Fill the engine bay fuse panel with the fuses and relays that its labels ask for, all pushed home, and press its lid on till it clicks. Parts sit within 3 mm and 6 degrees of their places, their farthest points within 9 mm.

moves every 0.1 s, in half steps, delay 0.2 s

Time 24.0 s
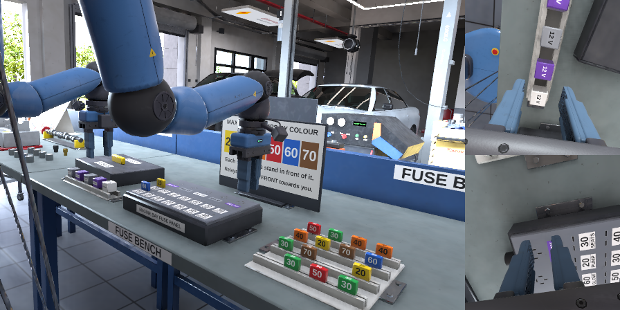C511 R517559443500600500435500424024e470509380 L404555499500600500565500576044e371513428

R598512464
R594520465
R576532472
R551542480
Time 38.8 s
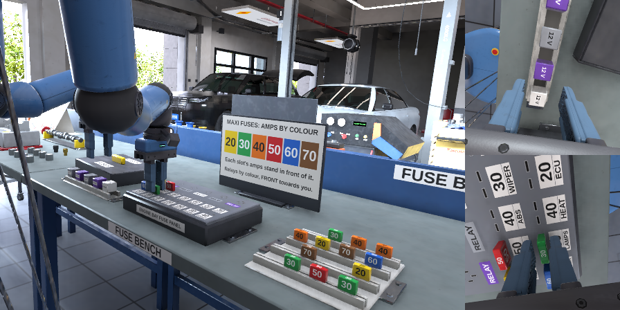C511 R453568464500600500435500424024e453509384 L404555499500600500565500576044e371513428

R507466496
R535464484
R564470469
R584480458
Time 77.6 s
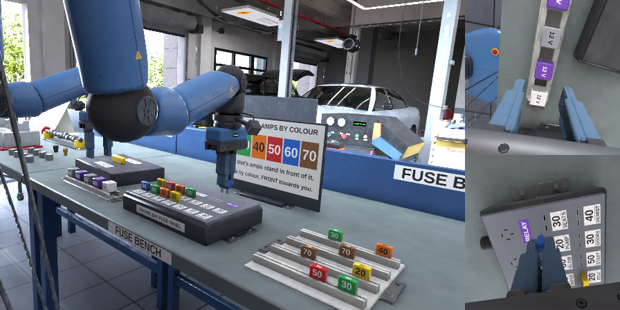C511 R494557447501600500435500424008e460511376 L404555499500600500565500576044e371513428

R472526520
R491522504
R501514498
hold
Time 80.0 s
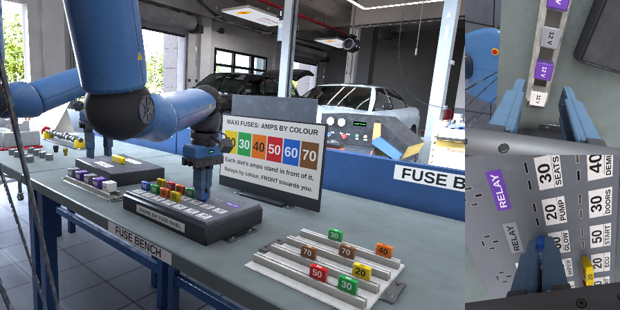C511 R484568454500600500435500424015e459511378 L404555499500600500565500576044e371513428

hold
R500496500
R502480499
R506464491
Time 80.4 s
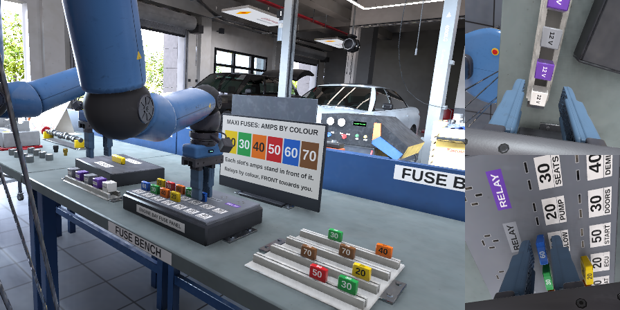C511 R484567454501600500435501424024e459511378 L404555499500600500565500576044e371513428

R526460465
R547468438
R562480421
R566490414
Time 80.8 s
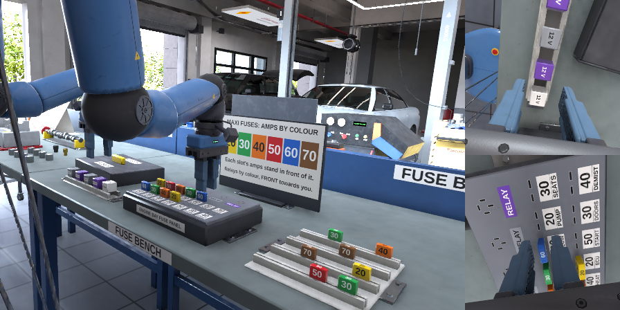C511 R490560447500600500435501424024e459512373 L404555499500600500565500576044e371513428

R569496411
R569500411
R569500413
R569500413
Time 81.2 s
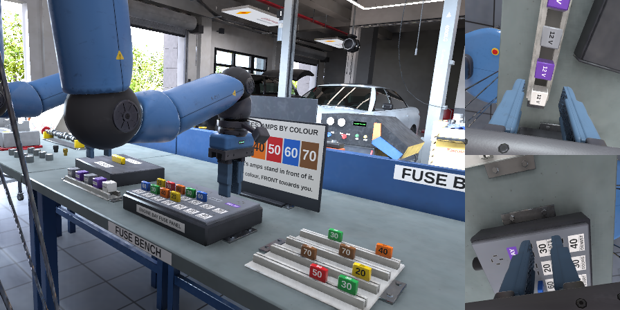C511 R505558427500600501435501424024e457513364 L404555499500600500565500576044e371513428

R569500411
R569502411
R569502411
R569504411
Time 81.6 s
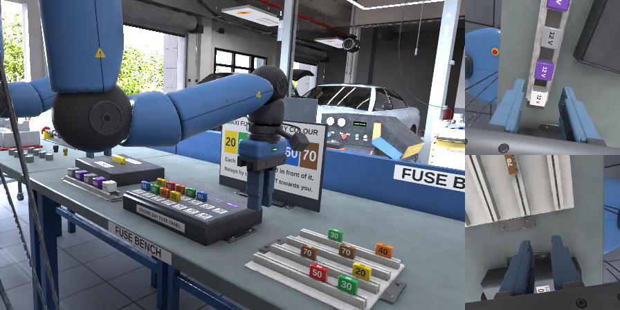C511 R520558408500600501435501424024e456513361 L404555499500600500565500576044e371513428

R571510413
R568520416
R555534432
R540546451
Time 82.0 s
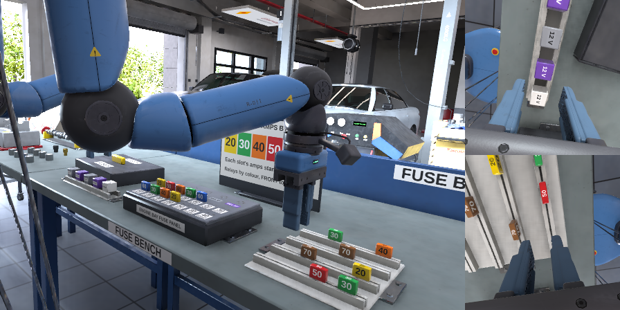C511 R534561389500600501435501424024e460513361 L404555499500600500565500576044e371513428

R522542473
R508530492
R502516501
hold
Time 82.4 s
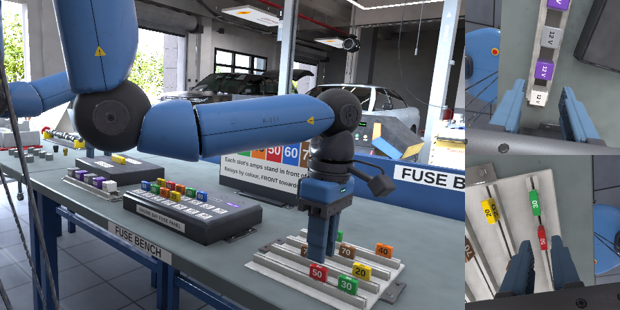C511 R540569382500600500435500424024e463512361 L404555499500600500565500576044e371513428

hold
hold
R500514500
R500526500
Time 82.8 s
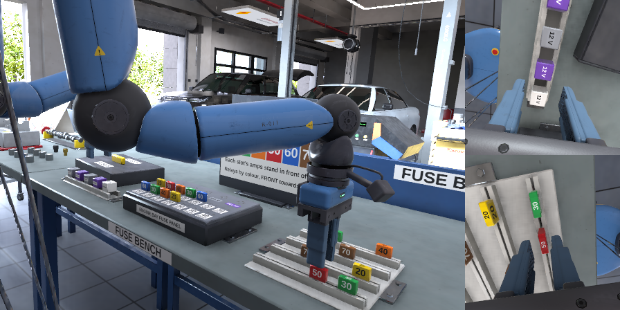C511 R540570382500600500435500424024e462512361 L404555499500600500565500576044e371513428

R498524499
R500516500500500500476
R500510500
R500506500
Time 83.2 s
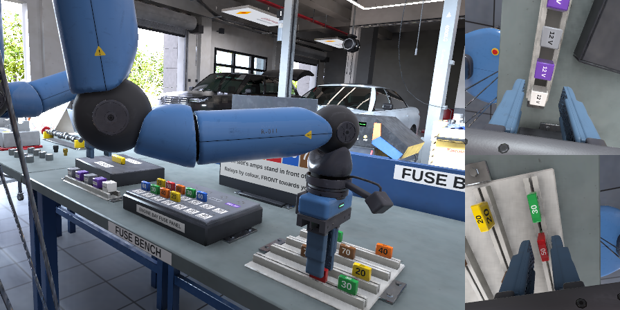C511 R540575382500600500435500424024e462512361 L404555499500600500565500576044e371513428

hold
hold
hold
hold
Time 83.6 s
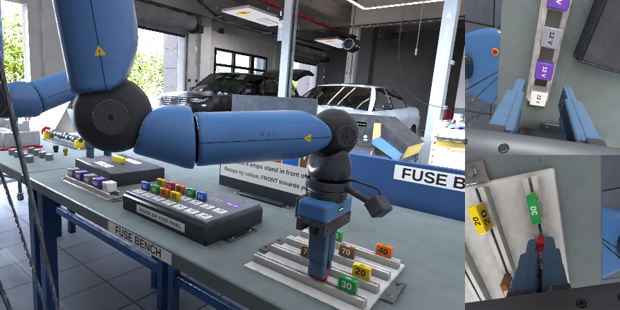C511 R540575382501600500435500424008e463512361 L404555499500600500565500576044e371513428

hold
R500484500
R498466501
R489442511
R474428526
R453436544
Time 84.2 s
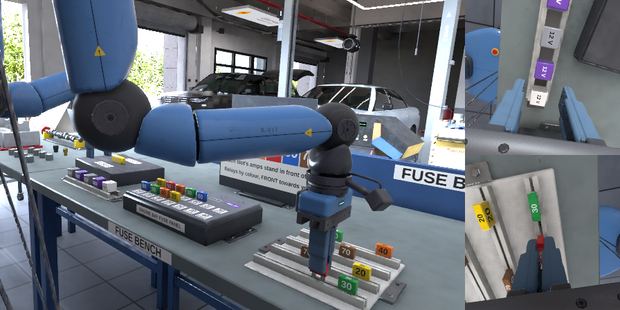C511 R539570383500600500435500424008e462512361 L404555499500600500565500576044e371513428

R437452558
R430470568
R427484572
R427492572
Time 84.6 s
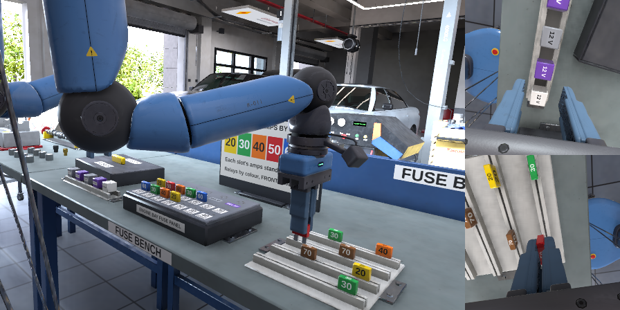C511 R529558393501600500435501424008e456513360 L404555499500600500565500576044e371513428

R425496571
R425500573
R425502573
R425502573
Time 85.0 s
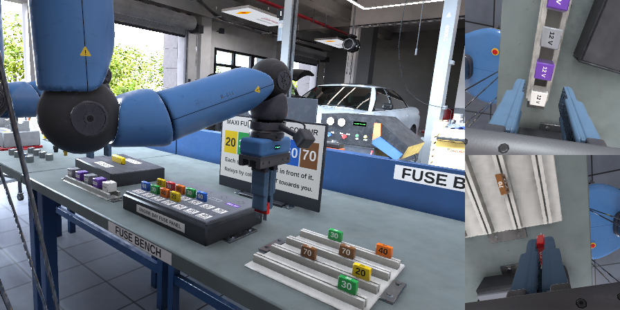C511 R513556409501600500435500424008e452513358 L404555499500600500565500576044e371513428

R425500573
R427500574
R427502574
R425504573
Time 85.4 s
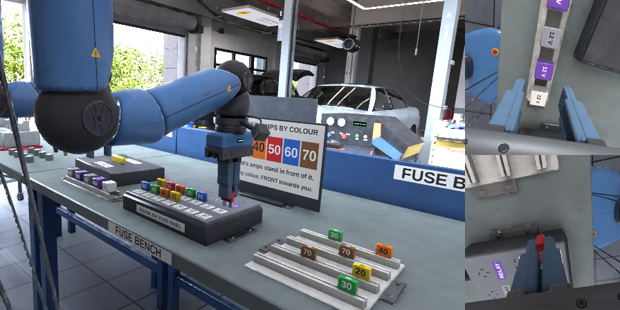C511 R496556425501600500435500424008e453513360 L404555499500600500565500576044e371513428

R427508572
R439518558
R455526544
R475528524
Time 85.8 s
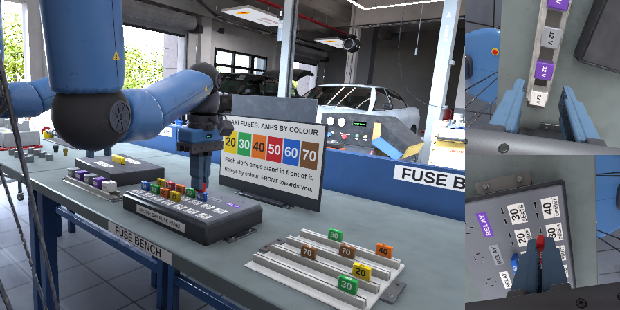C511 R481557440501600500435500424008e455513366 L404555499500600500565500576044e371513428

R492522508
R500514500
hold
R500500500
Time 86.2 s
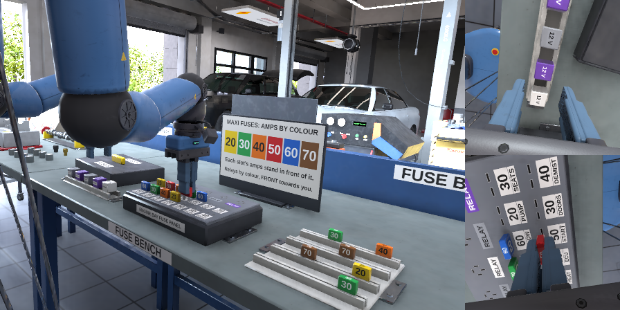C511 R476563444500600500435500424008e455512368 L404555499500600500565500576044e371513428

hold
hold
R500504500
R500510500
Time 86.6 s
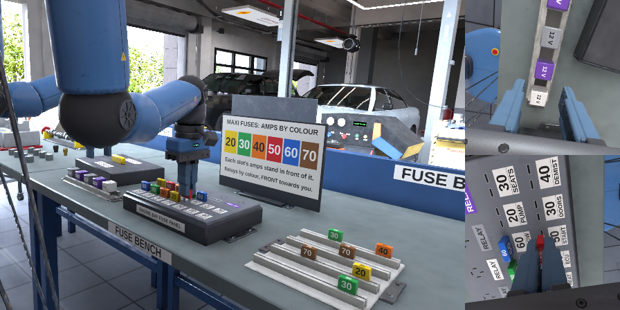C511 R476563444500600500435500424008e455512368 L404555499500600500565500576044e371513428

R498512499
R498514499
R500520500
R500526500
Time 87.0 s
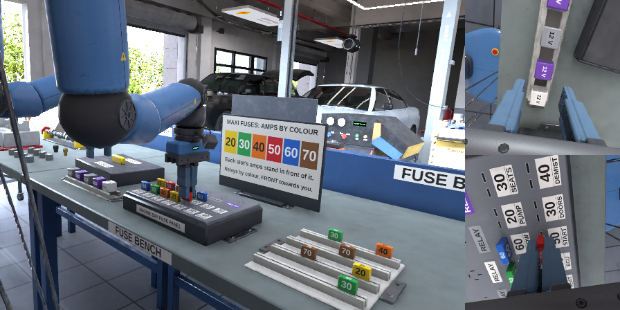C511 R476565444501600500435500424008e455512367 L404555499500600500565500576044e371513428

R500528500
R500534500
hold
R500528500
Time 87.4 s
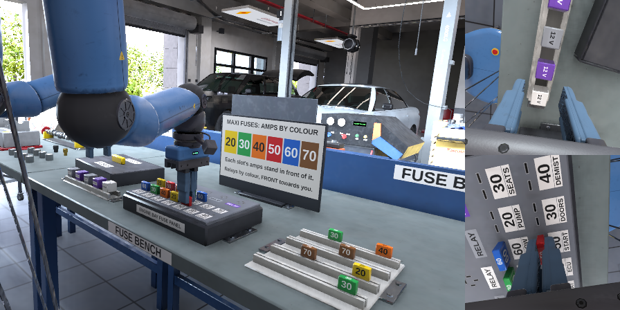C511 R476568444501600500435501424008e455512367 L403554499500600501565499576044e371513428

hold
hold
R500514500
R500502500499500502516
R500498500
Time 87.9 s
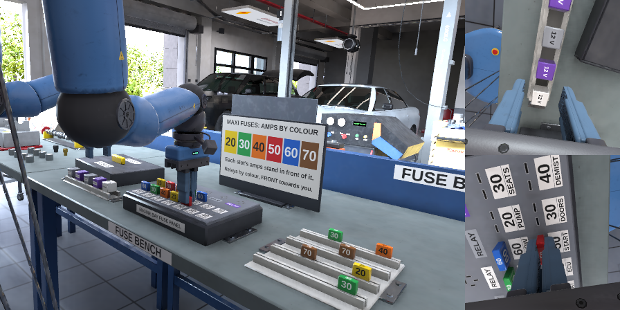C511 R476568444501600500435501424008e455513367 L403555498500600501565499576044e371513428

hold
R498498499
R498496499
R501480498
